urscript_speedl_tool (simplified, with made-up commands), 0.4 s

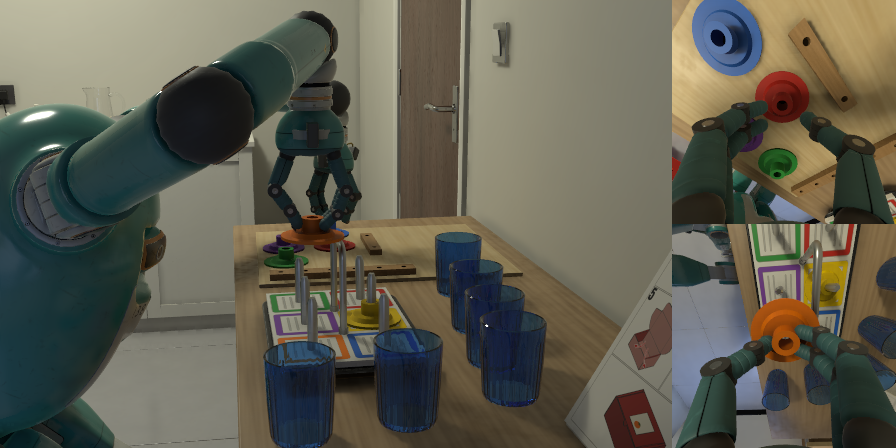R -37 240 1078, -1 100 1, 99 1 12, 20, tips 0 -19 145, 12 19 147, -12 17 146. L -7 358 1642, 1 100 0, 79 -1 -61, 35, tips 0 27 146, 12 -26 147, -12 -26 146. Base. Camera 436, 0 22 97, 100 1 0

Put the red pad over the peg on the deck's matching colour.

right: speedl(in_tool([-0.110, -0.019, 0.000, 0.00, 0.00, 0.00]), a=5)
right: rq_move(244)
right: set_thumb([0.000, 0.000, 0.000])
right: set_index([0.000, 0.000, 0.000])
right: set_middle([0.000, 0.000, 0.000])
left: speedl(in_tool([0.000, 0.000, 0.000, 0.00, 0.00, 0.00]), a=5)
left: rq_move(184)
left: set_thumb([0.000, 0.000, 0.000])
left: set_index([0.000, 0.000, 0.000])
left: set_middle([0.000, 0.000, 0.000])
set_base([0.000, 0.000, 0.000])
